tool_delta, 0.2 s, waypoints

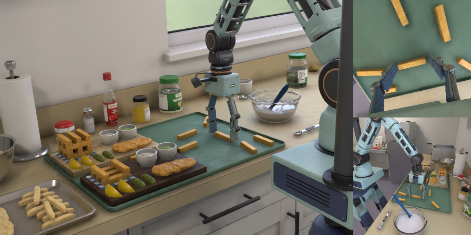R 113 512 1374, 0 100 0, -56 0 83, 89. Base. Camera 541, -2 32 95, 100 6 0

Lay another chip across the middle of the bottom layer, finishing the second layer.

R500499503
